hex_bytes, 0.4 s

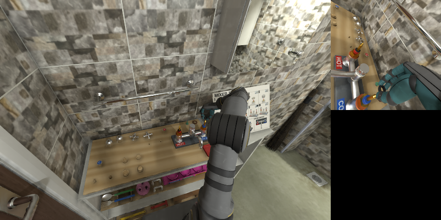R 224 490 540, -3 100 3, -78 -4 63, 11, tips 12 27 105, 20 50 106, 5 52 105. Camera 668, 0 63 78, 100 0 0

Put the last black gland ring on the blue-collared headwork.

7ED7EF84E7FA817814FFF800800800800800800800800800
